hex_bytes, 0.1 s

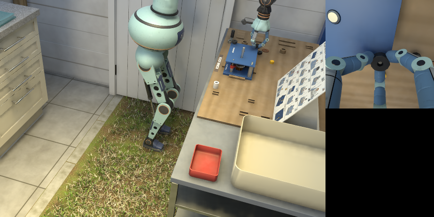R 557 805 1714, -1 100 0, 64 1 77, 21, tips 0 -18 146, 17 9 147, -16 9 146. Base. Camera 1755, 5 59 80, 100 -8 0

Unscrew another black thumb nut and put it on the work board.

7FA8027FE8017FC56BF5C800800800800800800800800800800800800
